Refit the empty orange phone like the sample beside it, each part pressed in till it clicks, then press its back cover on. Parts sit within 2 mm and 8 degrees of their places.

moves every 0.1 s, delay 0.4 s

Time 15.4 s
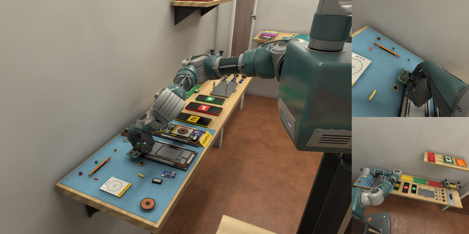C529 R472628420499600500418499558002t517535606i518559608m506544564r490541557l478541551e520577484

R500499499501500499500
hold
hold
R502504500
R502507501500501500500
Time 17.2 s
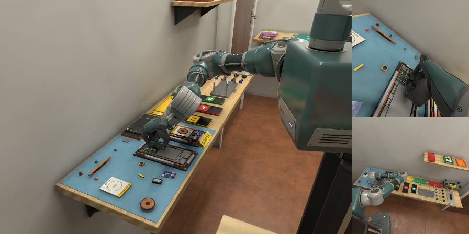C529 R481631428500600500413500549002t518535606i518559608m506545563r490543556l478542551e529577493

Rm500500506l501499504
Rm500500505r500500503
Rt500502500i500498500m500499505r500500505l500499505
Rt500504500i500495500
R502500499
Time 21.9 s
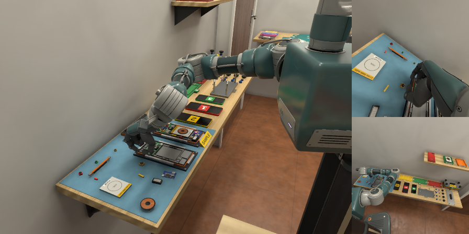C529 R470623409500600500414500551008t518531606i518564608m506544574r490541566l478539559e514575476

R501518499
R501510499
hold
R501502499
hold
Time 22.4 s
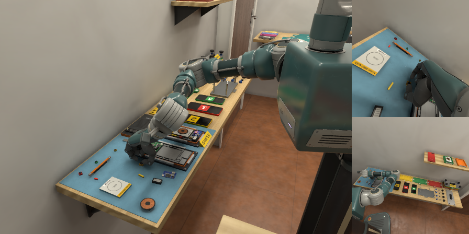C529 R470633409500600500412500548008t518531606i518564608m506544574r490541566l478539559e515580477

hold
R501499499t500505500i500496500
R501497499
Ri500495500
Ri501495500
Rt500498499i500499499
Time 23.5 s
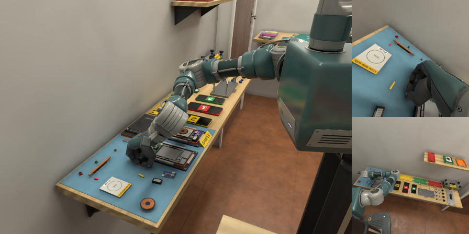C529 R470635409500600500412500548003t518533606i518560608m506544574r490541566l478539559e515581476

R504487512t501505498i501495498m500500497l501501498
R506486525501500499500t500506498i501494498m500500497r500500497l501501498
R508489533m500500497l501501498
R508495531i501494497m500500497r500501497l500500498e520490528
R505498519500499500500t500507497m500500497l500501498
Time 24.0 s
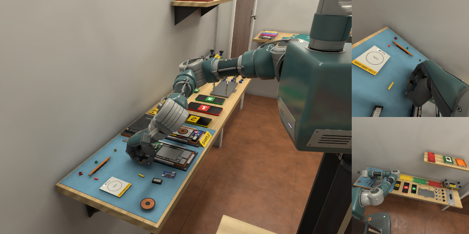C529 R470632410500600500412500548002t518534606i518559608m506544569r490540561l479539555e515580477

Rm500501498r500501498
hold
hold
R500504500501501500500m500501499r500501499l500501499
R500507500
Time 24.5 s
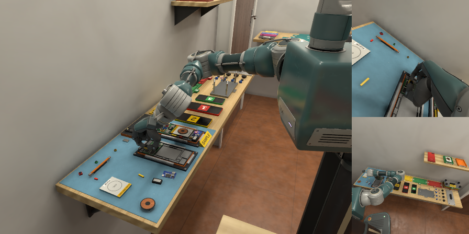C529 R473628423500600500412500548002t518534606i518559608m506544564r490541558l479541552e523575489

R500508499
R501505499
R501503499
hold
hold
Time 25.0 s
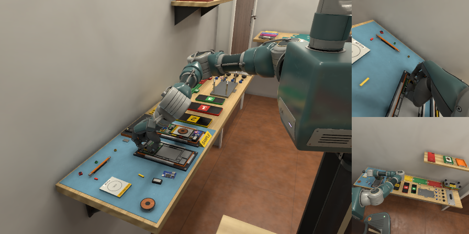C529 R473630423501600501412500548003t517534606i518559608m506545563r490542556l478542551e523576488

R501500499t501503499i501497499
Rt500500501i500499500
R501499499t500499500i500501500
R501498499t500498500i500502500
R501495499t500497500i500503500
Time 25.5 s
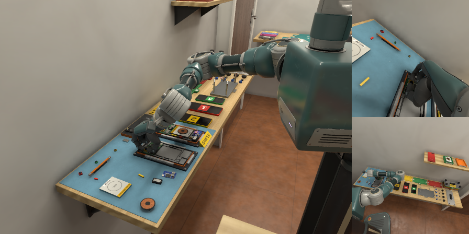C529 R473631423500600501412500548003t517534606i518559608m506545563r490542556l478542551e523577488

R501492499t500499500m500499503r500499502l500499501
Ri499501500m500499506r500499504l501497503
R501497499l500499504
Rm500500506r500499506l500499503
R500499499t500499500m500500502l500501504
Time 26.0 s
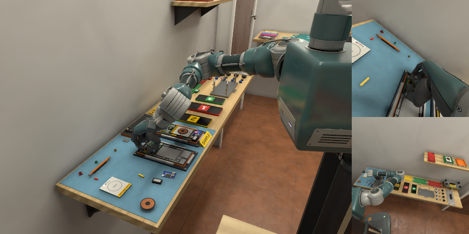C529 R473630423501600501412500548006t517532606i518561608m506545563r490542556l478542551e523576488

Rt500503500i500497500m500499505r500499505l501499505
R502500499t500505500i501495500
R504500499t500504500i501494500
R505501500i501494500
R505501500t500501500i500494499
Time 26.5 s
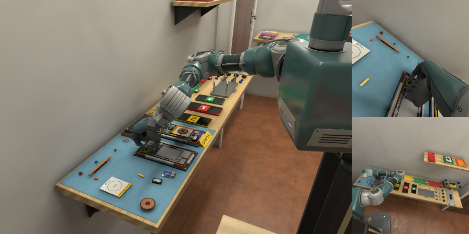C529 R473629423501600501412500548006t517532606i518562608m506544570r490540564l478540556e523576488

R505500500t500501500i500495499
R504500500t500502500
R502502502t500503500i500498500
R500504504t500504500
R501505500t500505500
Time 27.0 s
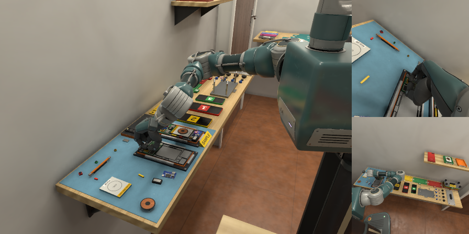C529 R475629423501600501412500548000t517537606i519553608m506543574r490540566l479539559e524576489

R502506495t500501499i500499499
R503512495500500500500t501502498i501497499m500500498r500501498l500500498
R503519499m500500497r500500497
R503518499m500500497l500500497
R504517498t501507498i501495500m500500497r500500497
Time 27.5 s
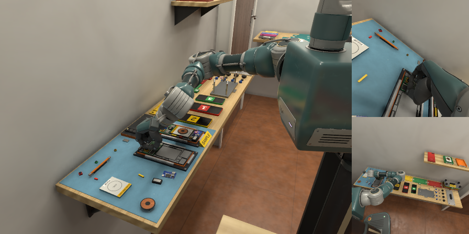C529 R475630424500600501412499548000t517540607i519552607m506543574r490540566l479539559e525576490

R504517498t502517491i502487494l500501498
Rt504524484i504480487m500500497r500500497l500501498
R504514497t504525483i503479486m500500497e499501499
R503504499t503518489i502485492m500500499r499500500l501500500
R501493499500500497500t501503499i500500499m500499503r499500503l501499503
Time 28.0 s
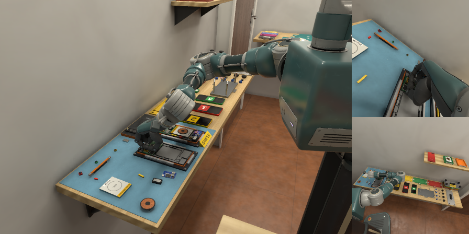C529 R475631425497600501413497549000t518539605i521550604m506543570r490540562l479539556e525578490

R493489494499506499500t500492502i498510502m500500505r500500504l500499504
R483486488497513502500t500490502i498512502m500500505r500500504l500499504
R472487481495520504500m500501504l500500502
R462486477494526505500r500500502e472503462
R458488474493529506500e471503456
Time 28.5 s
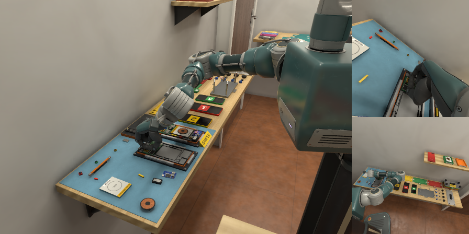C529 R475630424500600500413500549000t518541605i520551606m506543568r490540561l479540556e525576490

R458490473494530508500e473503452
R459494474495530509500
R459496474496530509500
R459501473497530509500e480495440
R459503473498529510500e483489437
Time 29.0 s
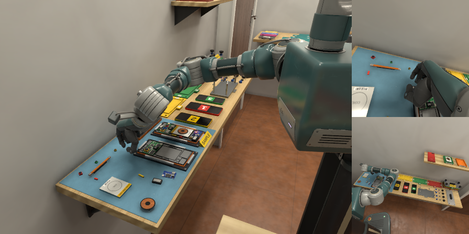C529 R458624415492599493437500577007t518531607i518562608m506544574r490540566l479539559e513578474

R466503478499523509500e489491444
R477503484500517506500e495493455
R488501493500509504500e497494474
hold
R500500501
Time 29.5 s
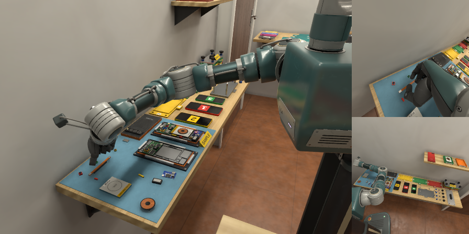C529 R433623401471596497490500599007t518531607i518563608m506544574r490540566l479539559e502577444

R501501500500500500500
hold
hold
R498504499500499501500
R495510500501498501500e499498495
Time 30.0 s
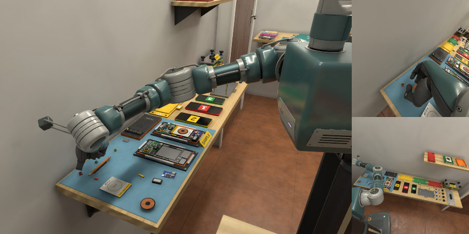C529 R428623398466594500501500600007t518531607i518563608m506544574r490540566l479539559e500574432

R491516500e499498489
R489518500e501501486
R493519500e502506488
R498517500
R501512500
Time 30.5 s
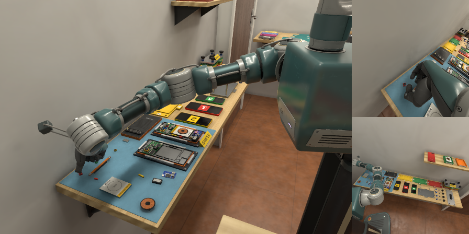C529 R426627398466594501500499600007t518531607i518563608m506544574r490540566l479539559e500575431

R501507500
hold
hold
R501499500t500503500i500497500
R501497500t500505500i501495500
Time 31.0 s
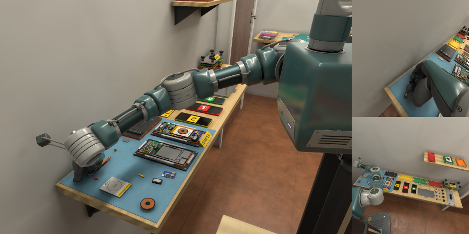C529 R424635398466594501500499600007t518531607i518563608m506544574r490540566l479539559e501577427

hold
Ri501495500
R502498500i500495500
Rt500497500i499500500
Rt500500498i500499498m500500499r500500499
R501498499t500504497i501495497m500500497r500500497l500500497
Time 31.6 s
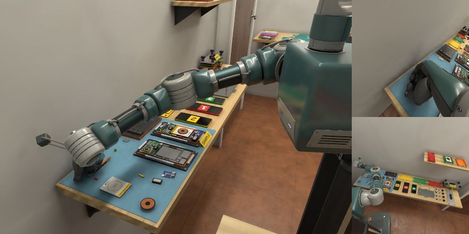C529 R424635398466594501500499600000t518536606i519558608m506544574r490540566l479539559e501577427

R501493499l501500497
R501488499m500500497r500500497
R501490500t501505498m500500497r500500497l501501498
Rm500500497l501500498
Rm500500497r500500497l500500498
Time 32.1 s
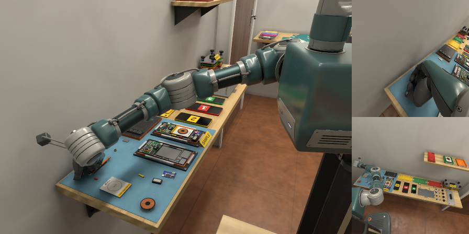C529 R424634398466594501500499600000t517535606i519556607m507544572r490540564l479539558e501577427

Rm500500497r500500497l500500498
R503499501
R511497507m500500497r500501498l500501498
R521495516
R533494529e504503551
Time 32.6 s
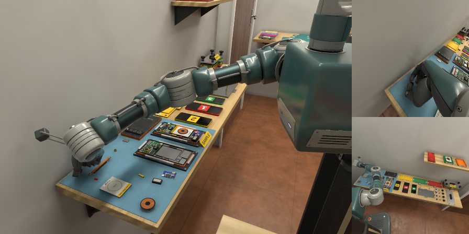C529 R424631399466594501500499600000t518535606i519555608m507544568r490540561l479539555e500575428

R540494539m500501498r499501499l500501499e509503560
R543499543e514505560
R542505541499501500500e518507555
R536509533r500501499
R526508524
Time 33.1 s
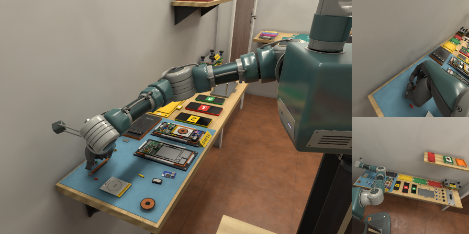C529 R434629407465594501500499600000t518535606i519555608m507544564r490541558l479541552e501576441

R514508512
R505508504
R501505499
R501503499
R501501499
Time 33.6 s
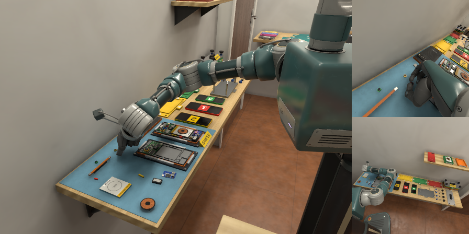C529 R451632424465594500500501600001t518535606i519555608m507545563r490542557l478541551e509579467

hold
hold
hold
hold
R501499499
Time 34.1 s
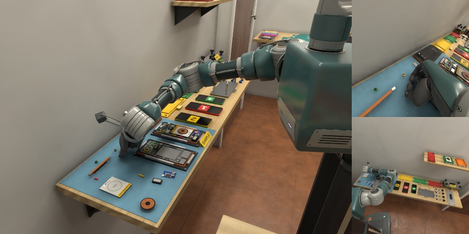C529 R452634425466594500501500600001t518535606i519555608m507545563r490542556l478541551e510581468

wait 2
R501498499t500503499i500498499
Rt500501500i500499500
R501498499t500499500i500501500
R501498499t500498500i500502500
R501495499t500497500i500503500
R500491500500499499500t500498500i499505500m500499504r500498502l500499502
R500489500501495495500m500498507r500499506l501497503
R500487500501489490500t500501500m500498507r500499506l500498505
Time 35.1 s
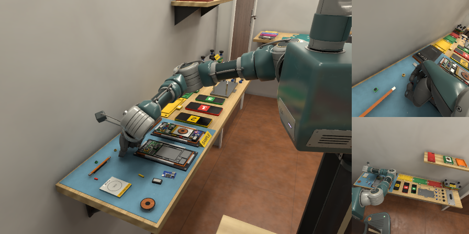C529 R452634425466594500501500600001t518534606i519556608m507545563r490542556l478541551e510580468

R500483499502482484500m500500506e495478503
R500479499504478480500m499501504r500500502l501500503e493463504
R500481498504480482500m500500502r500500502l501500502e492461500
R500486498504485486500m500500502r500500502e494468498
R500492499503491492500r500500502l500500502
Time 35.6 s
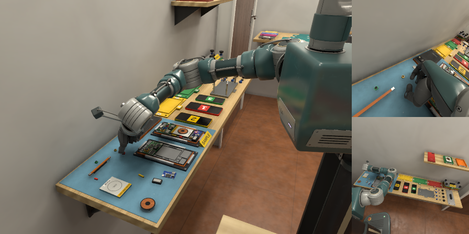C529 R452630425473596498493500600005t518532606i518561608m507543569r490540561l479539555e510577469

Rr500500502
hold
hold
R502503498500512500500e495496490
R502506498500523500500e492491483
